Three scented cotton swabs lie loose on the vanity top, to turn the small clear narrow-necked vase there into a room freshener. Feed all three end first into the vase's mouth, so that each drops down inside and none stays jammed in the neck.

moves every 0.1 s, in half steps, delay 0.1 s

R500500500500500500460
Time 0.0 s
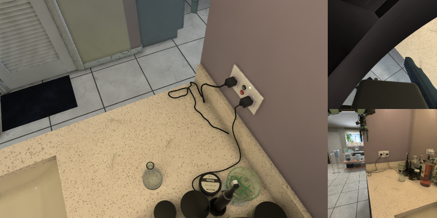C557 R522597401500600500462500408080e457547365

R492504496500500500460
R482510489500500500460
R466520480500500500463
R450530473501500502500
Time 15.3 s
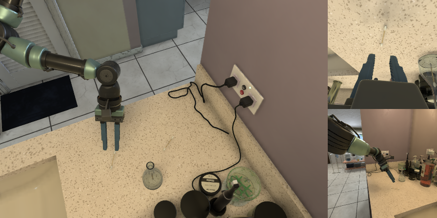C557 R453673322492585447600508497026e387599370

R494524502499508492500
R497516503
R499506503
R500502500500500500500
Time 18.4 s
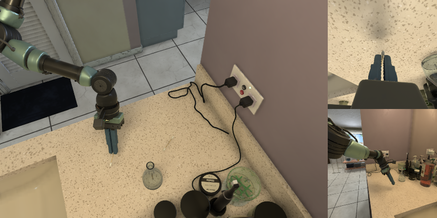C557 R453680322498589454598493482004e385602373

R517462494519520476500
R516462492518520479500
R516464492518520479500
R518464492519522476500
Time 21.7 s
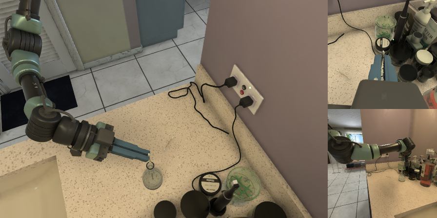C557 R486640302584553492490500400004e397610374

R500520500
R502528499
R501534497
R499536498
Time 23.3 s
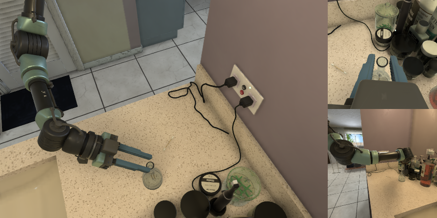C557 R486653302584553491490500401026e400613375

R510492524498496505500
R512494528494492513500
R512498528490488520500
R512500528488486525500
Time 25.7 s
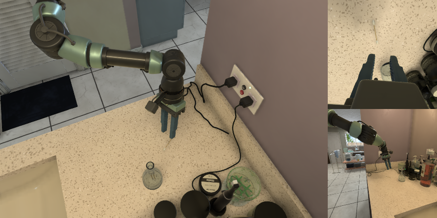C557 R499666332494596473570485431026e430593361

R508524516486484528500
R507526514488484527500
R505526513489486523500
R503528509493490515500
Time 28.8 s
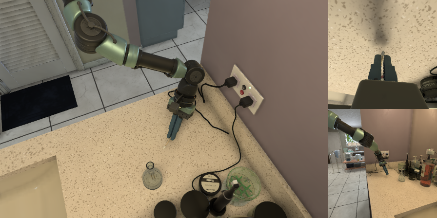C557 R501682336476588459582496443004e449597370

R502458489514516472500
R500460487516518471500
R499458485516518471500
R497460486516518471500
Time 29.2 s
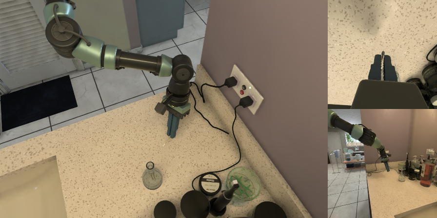C557 R501672334491595471572486432004e436595363

R497460484516516471500
R496460482513516470500
R494462483513518470500
R494464483516516471500
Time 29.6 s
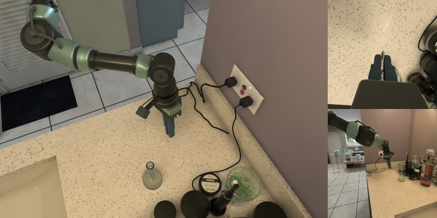C557 R501664331508598480560479423004e422595360

R493464479516516471500
R490464478514518472500
R490464478514518472500
R490464476515516470500
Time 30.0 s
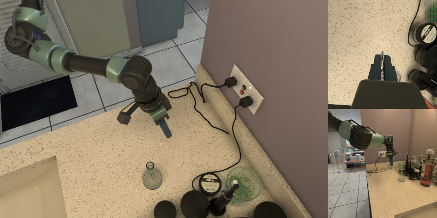C557 R499655326530595489542477412004e411597362

R488466477515516470500
R487468475513516470500
R487470475514516472500
R485472474516518471500
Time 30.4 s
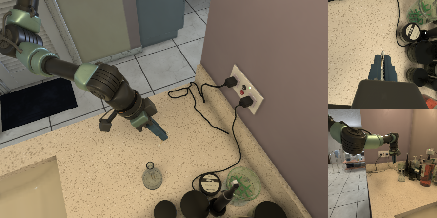C557 R496647320550586494525479405004e403601365

R484474472515518470500
R483476470515516470500
R483478470514516472500
R483480468514518472500
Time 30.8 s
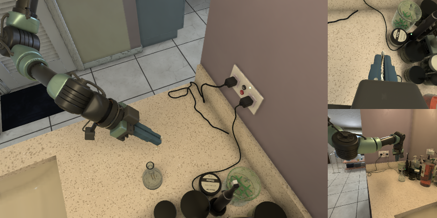C557 R492642314568573496508487401004e398606370

R481482469514518472500
R481488469512516473500
R483494468511512475500
R485504467507508485500
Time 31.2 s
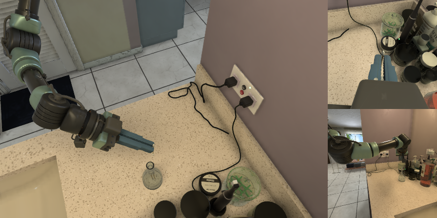C557 R488638308580560493495495400004e396610374

R488510472504506492500
R495508485
hold
hold
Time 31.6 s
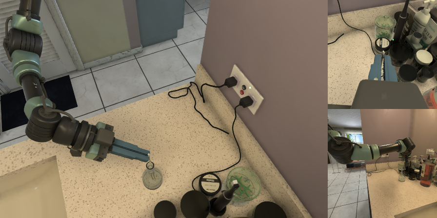C557 R486640302584553491490499400004e397610374

R500510500
R502522499
R502530499
R500534500
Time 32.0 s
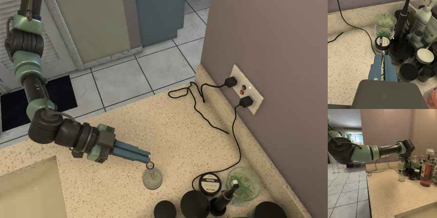C557 R486643302584553491490499400004e398611375

R500534500
R500534500
R500534500
R501542502
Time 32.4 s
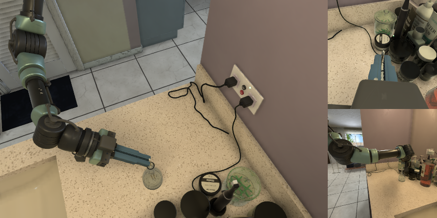C557 R486647302586551491490499401004e399612375

R503542501503498508500
R504534501503498509521
R505528502
hold
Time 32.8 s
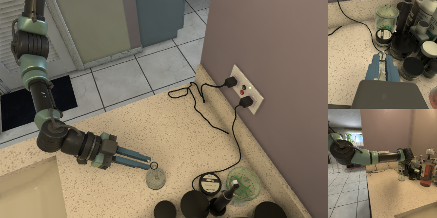C557 R486653302585553492491500400017e401613375

hold
hold
hold
hold
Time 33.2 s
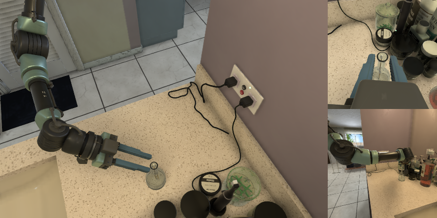C557 R486653302584553492491500400025e401612375

hold
R513496500499500498490
R525496500
R521500499
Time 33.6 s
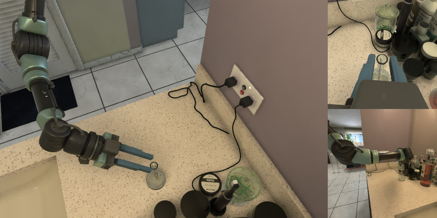C557 R488652302585553492491499400017e401612375

R510502499
hold
hold
R498500501500500500484
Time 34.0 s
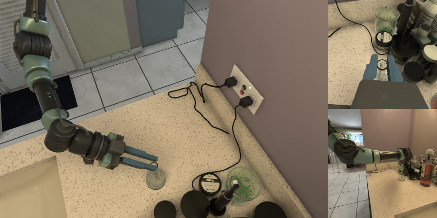C557 R490652302585553492491500400015e403612374

hold
hold
hold
hold
R501498504492500501500
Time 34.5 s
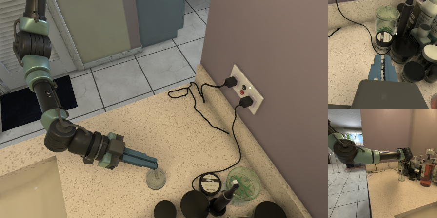C557 R490652302584553492491500400004e403612374

R501498510484500501500
R499500522475500500500
R498498532468500500500
R502498535470500500500
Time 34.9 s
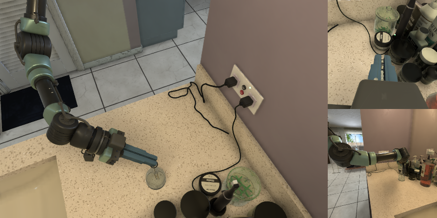C557 R490652303584553487491491401004e400616380

R503498533475500500500
R501498523483500500500
R500500513491500499500
R499506503
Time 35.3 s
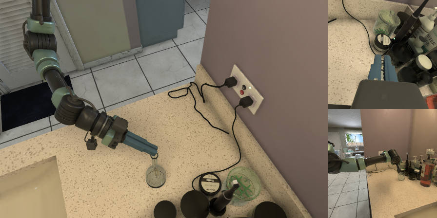C557 R490652311584548475490469405004e398624392

R501508496
R501506485511498501500
R500504475520500502500
R500504468526500502500
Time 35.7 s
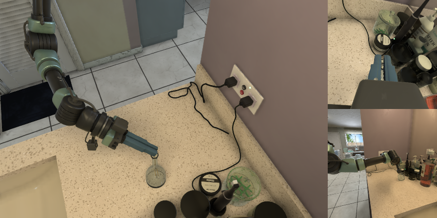C557 R490652310584548476491470405004e398623390

R500506470525500500500
R500504483515500501500
R501504496507500502510
R500504500503500501508
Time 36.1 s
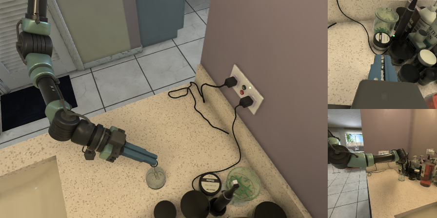C557 R490652304584551484491485402004e400617380

hold
hold
hold
hold
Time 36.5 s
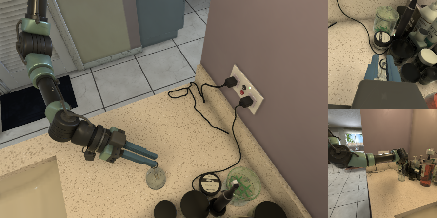C557 R490653304584552485491486401012e400617380

R500498500
R501492496506500500500
R499486492513500500500
R500490494
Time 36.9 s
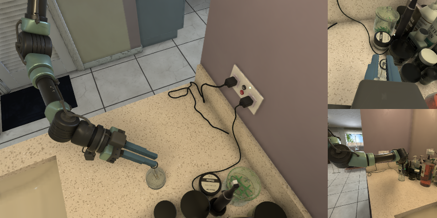C557 R490653304584552485491487401012e400616379

hold
hold
hold
R501502497510500499504
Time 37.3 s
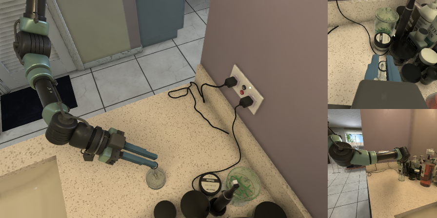C557 R490651303584553488491492401012e400614377

R502506495516500499500
R502508495511500501500
hold
R500502500
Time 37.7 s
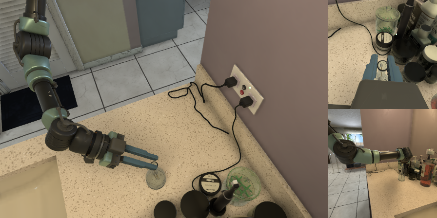C557 R491652302584553492491500400016e402612375

R500502500500500500484
hold
R500500500
hold
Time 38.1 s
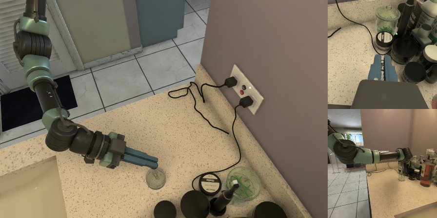C557 R491653302584553492491500400004e403612374

hold
R497498503492500496500
R494498508484500491500
R490498520478500486500
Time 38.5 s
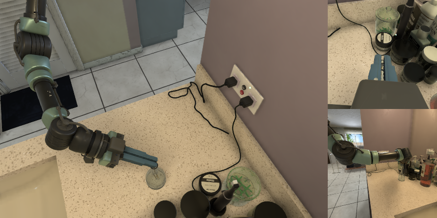C557 R490652303585551490491496401004e402613376

R484498529474500486500
R483496531474500486500
R484498529478500486500
R489500518484500491500
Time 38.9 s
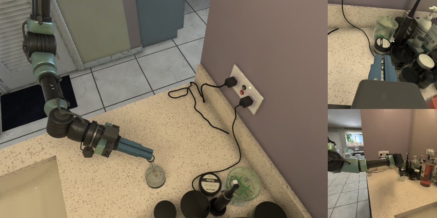C557 R487652309590539481489478403004e399623388

R495502510492498494500
R499504503
R501508497503500501500
R506506487508500506500
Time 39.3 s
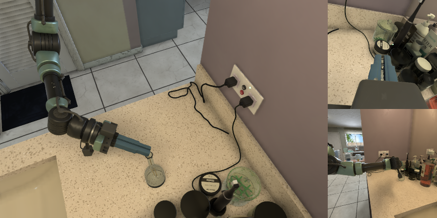C557 R486652311592534479489473404004e400626394

R514502478516500509500
R516500471521500512500
R514502472521502512500
R509500482513502508500
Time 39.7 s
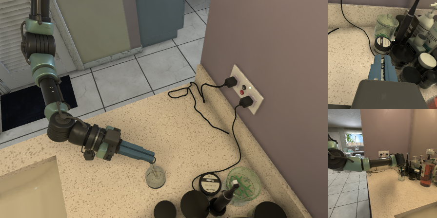C557 R488653307589542484490483402004e400621385

R502500495505500502510
R500500500500500500508
hold
hold
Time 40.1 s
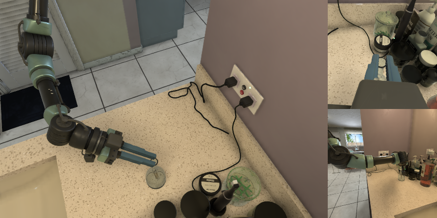C557 R489653304588546486490489401012e401618381

R500498500501500502500
R501492497506500504500
R504488494510500505500
R502492495508500504500
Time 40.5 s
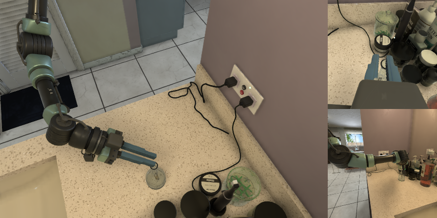C557 R489652304587547487490490401012e400617380

R501496497
hold
hold
R496486499
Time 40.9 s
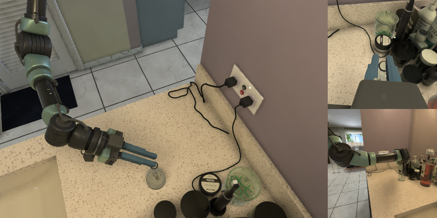C557 R490651304586549488490493401012e401615378

R488470502500500500538
R470456504
R452448508
R444448509
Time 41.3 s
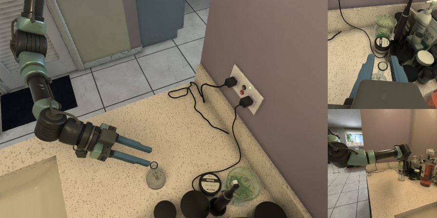C557 R485643304586549488490493401034e397615379

R443454507
R453466505
R468476505
R484486503
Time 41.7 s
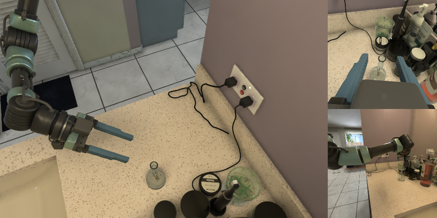C557 R474634306586549488490493401050e390614382

hold
hold
hold
hold
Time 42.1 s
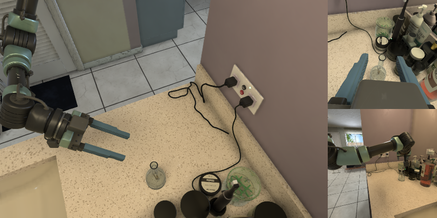C557 R473633306586549488490493401050e389614382

hold
hold
hold
hold
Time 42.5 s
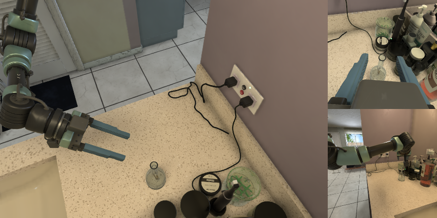C557 R473633306586549488490493401050e389614382

hold
hold
hold
hold
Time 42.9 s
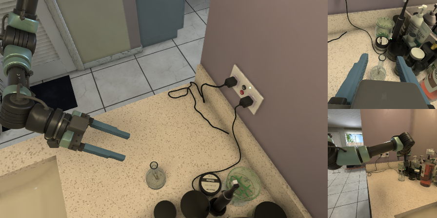C557 R473633306586549488490493401050e389614382

done
